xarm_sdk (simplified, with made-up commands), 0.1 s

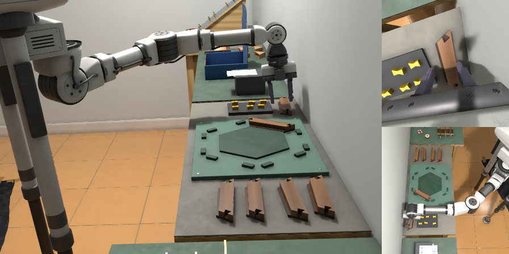R 921 -144 858, 7 -7 -99, 77 -64 10, 50. Camera -61 -1130 1327, 49 79 -38, 83 -55 -7
arm.set_servo_cartesian([921.2, -144.3, 857.7, 174.1, 0.5, 50.3])
arm.set_gripper_position(387)

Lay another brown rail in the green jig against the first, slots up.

arm.set_servo_cartesian([919.4, -143.3, 856.7, 174.2, 0.6, 50.2])
